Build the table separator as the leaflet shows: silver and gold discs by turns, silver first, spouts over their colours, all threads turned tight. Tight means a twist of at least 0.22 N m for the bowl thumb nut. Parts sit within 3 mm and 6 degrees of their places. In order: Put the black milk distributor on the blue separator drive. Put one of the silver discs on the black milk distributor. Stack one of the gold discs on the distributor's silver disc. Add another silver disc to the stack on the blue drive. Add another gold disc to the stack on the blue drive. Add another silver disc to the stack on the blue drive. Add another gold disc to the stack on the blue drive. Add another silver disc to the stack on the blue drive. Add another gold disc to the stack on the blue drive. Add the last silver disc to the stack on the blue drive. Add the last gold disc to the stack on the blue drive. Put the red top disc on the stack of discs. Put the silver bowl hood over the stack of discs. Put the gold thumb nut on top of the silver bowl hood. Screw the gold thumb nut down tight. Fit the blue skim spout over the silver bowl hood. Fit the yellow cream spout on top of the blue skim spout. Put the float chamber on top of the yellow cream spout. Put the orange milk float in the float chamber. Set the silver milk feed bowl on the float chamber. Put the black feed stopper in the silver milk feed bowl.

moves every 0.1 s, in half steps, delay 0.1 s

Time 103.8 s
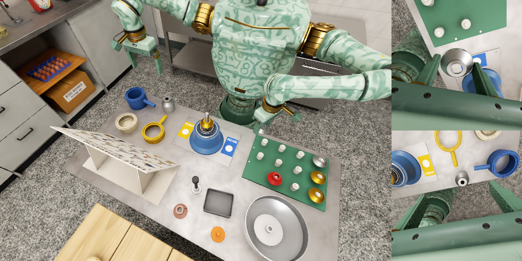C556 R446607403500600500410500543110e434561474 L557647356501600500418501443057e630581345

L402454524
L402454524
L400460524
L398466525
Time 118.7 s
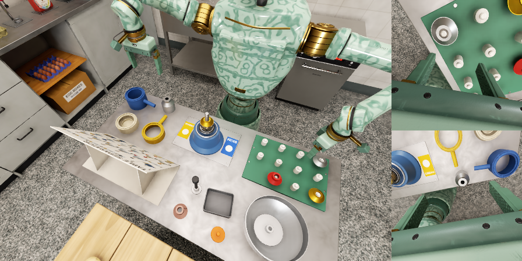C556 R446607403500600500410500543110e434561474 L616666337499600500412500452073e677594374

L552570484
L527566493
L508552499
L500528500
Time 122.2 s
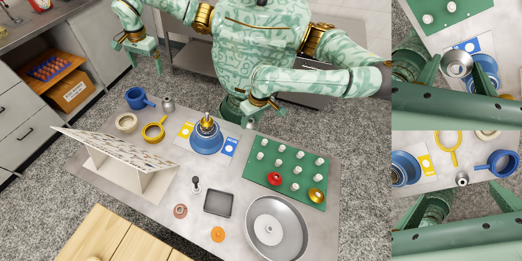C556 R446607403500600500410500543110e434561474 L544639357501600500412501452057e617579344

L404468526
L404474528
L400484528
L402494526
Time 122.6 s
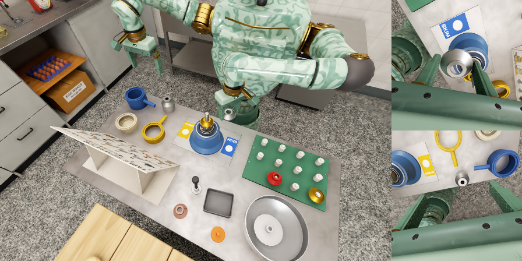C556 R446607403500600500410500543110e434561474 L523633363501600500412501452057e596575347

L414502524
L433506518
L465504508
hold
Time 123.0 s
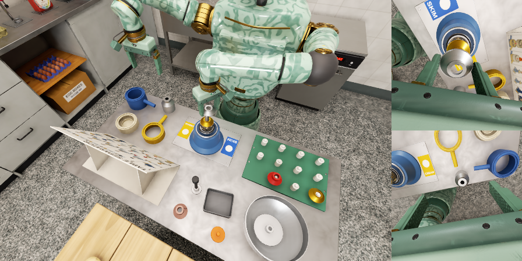C556 R446607403500600500410500543110e434561474 L507634368501600500412501452057e578575354

hold
hold
L500522500
L498542502
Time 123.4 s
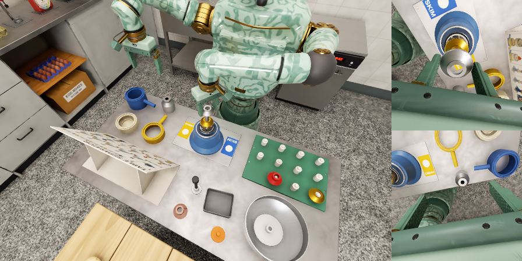C556 R446607403500600500410500543110e434561474 L506634368500600500412500452057e577575355

L500538502
L502526500
L500526500
L500532500
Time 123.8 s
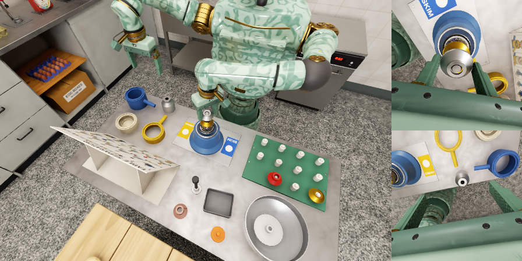C556 R446607403500600500410500543110e434561474 L505641368500600500412500452057e576580354

L500536500
L502536500
L502524500
hold
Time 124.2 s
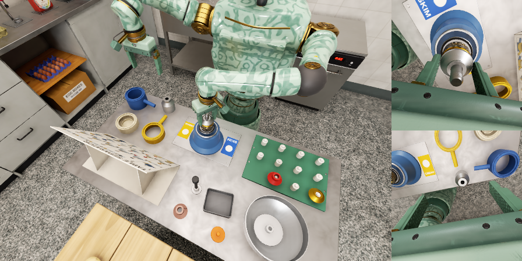C556 R446607403500600500410500543110e434561474 L505650368500600500412500452057e576584354

hold
hold
hold
L500498502500500500516
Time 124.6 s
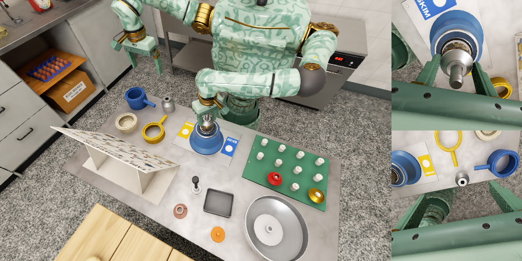C556 R446607403500600500410500543110e434561474 L505650368500600500412500452057e576585353

hold
hold
L502500500
L502494500
L502466500
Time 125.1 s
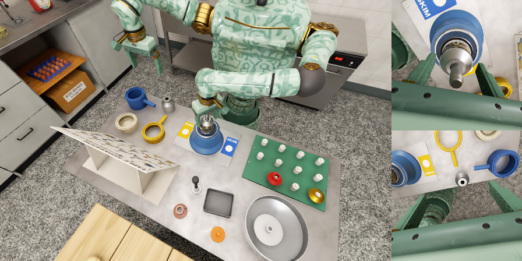C556 R446607403500600500410500543110e434561474 L505650368500600500412500452073e575585354

L502436500
L506414497
L515410490
L544440471
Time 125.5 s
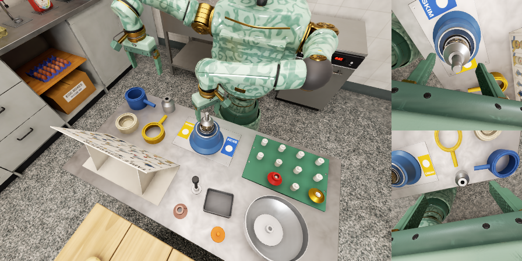C556 R446607403500600500410500543110e434561474 L506638368500600500412500452073e577578354

L572478455500498500500
L586502444
L588514442500498498500
L586524444500496498500
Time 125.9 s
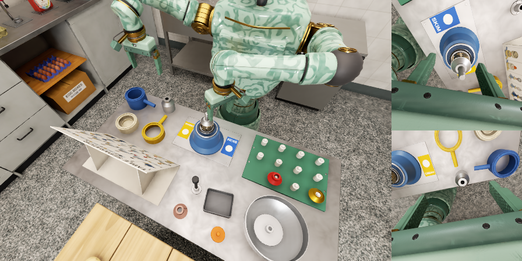C556 R446607403500600500410500543110e434561474 L519631359499600500413499451073e591572349

L586532444
L586536444500496498500
L583536446
L583536448500496500500
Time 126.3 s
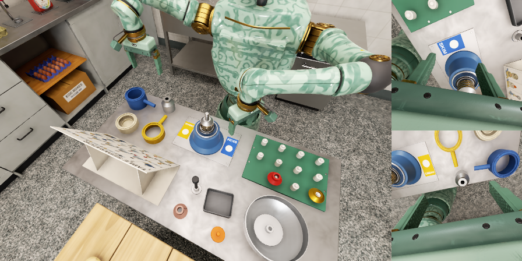C556 R446607403500600500410500543110e434561474 L537637346500600500414500449073e610576345

L581536448500496500500
L581536446
L581536446500496498500
L583536446
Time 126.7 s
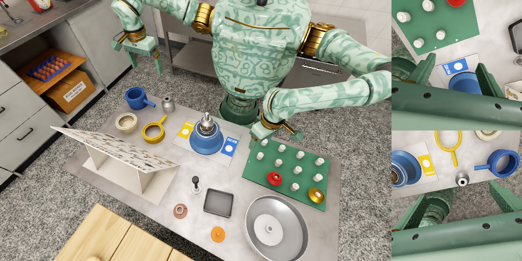C556 R446607403500600500410500543110e434561474 L555645334500600500415500447073e627580345

L583536446498496500500
L581536448
L581536446500496500500
L581534446
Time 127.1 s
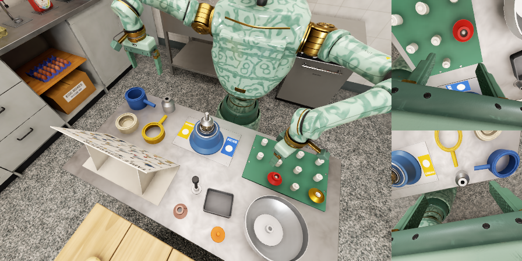C556 R446607403500600500410500543110e434561474 L573654323500600500417500445073e640585348

L581536446
L581536446498498498500
L581536446
L581536448498498500500
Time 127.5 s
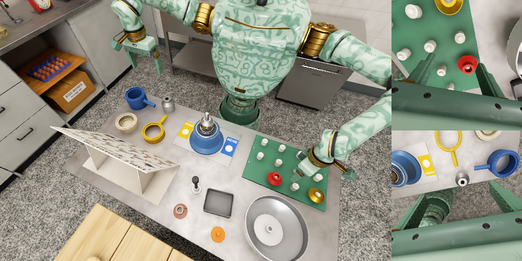C556 R446607403500600500410500543110e434561474 L591662310500600500418500443073e649589351

L579538449
L564554460
L544568469
L520564484
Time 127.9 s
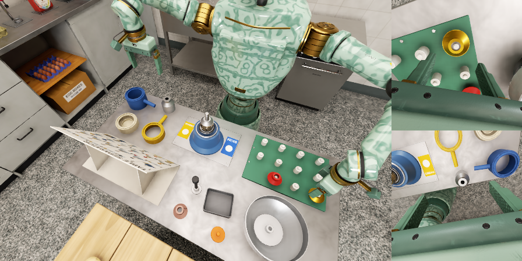C556 R446607403500600500410500543110e434561474 L607669301500600500418500443073e652594353

L504552497
L500530502
L500508502500500500500
hold
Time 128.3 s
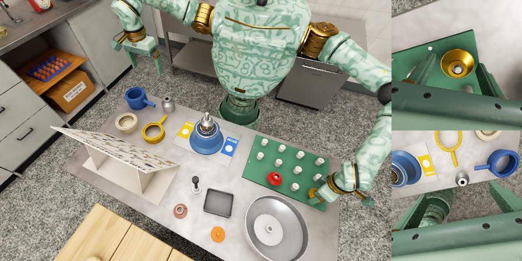C556 R446607403500600500410500543110e434561474 L611683298500600500418500443073e650599352

hold
hold
hold
L500500500500500500460
L500500500500500500460
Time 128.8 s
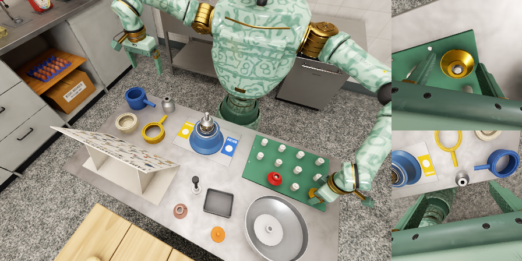C556 R446607403500600500410500543110e434561474 L611683298500600500418500443073e650599352

L500498502500500500460
L500498502500500500490
L500482502500500500490
L498450502500500500490
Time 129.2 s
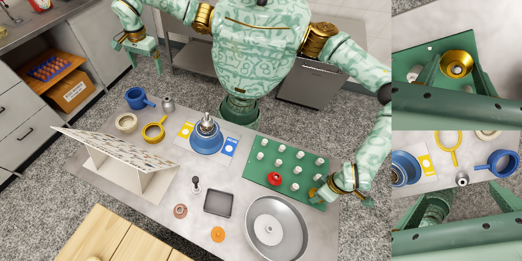C556 R446607403500600500410500543110e434561474 L611682298500600500418500443057e650599352

L482432512
L456434531
L434444546
L423454553
